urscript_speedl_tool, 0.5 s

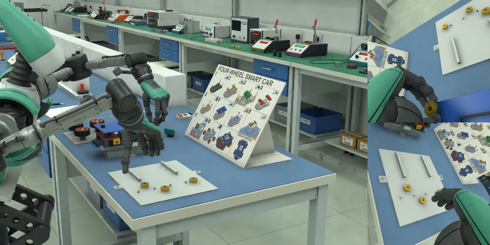R -121 445 1231, 0 100 0, 34 0 94, 96, tips 15 -21 118, 21 114 119, 4 115 121, -12 116 117, -27 111 98. L -107 470 1722, -1 100 1, -72 -2 70, 16, tips 16 -31 124, 24 -62 125, 6 -63 125, -10 -40 59, -21 -40 53. Base. Camera 583, 0 27 96, 100 1 0

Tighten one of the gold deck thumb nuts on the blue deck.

speedl(in_tool([0.000, 0.000, 0.000, 0.00, 0.00, 0.00]), a=5) # right
rq_move(0) # right
set_thumb([0.000, 0.000, 0.000]) # right
set_index([0.000, 0.000, 0.000]) # right
set_middle([0.000, 0.000, 0.000]) # right
set_ring([0.000, 0.000, 0.000]) # right
set_little([0.000, 0.000, 0.000]) # right
speedl(in_tool([-0.002, -0.002, 0.000, 0.02, -0.02, 2.18]), a=5) # left
rq_move(252) # left
set_thumb([-0.001, 0.002, 0.000]) # left
set_index([0.000, 0.000, 0.000]) # left
set_middle([0.000, 0.000, 0.000]) # left
set_ring([0.000, 0.000, 0.000]) # left
set_little([-0.001, -0.002, -0.004]) # left
set_base([0.000, 0.000, 0.000])
